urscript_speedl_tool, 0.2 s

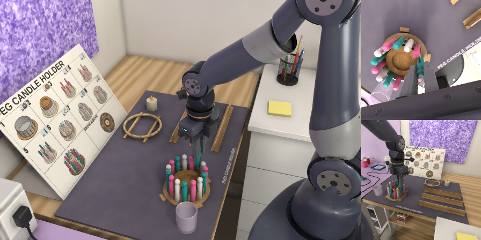R 45 647 719, 0 100 0, 65 0 76, 13. Base. Camera 1567, 0 60 80, 100 1 0

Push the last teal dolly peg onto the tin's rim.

speedl(in_tool([-0.002, 0.001, 0.068, 0.00, 0.00, 0.00]), a=5)
rq_move(232)
set_base([0.000, 0.000, 0.00])
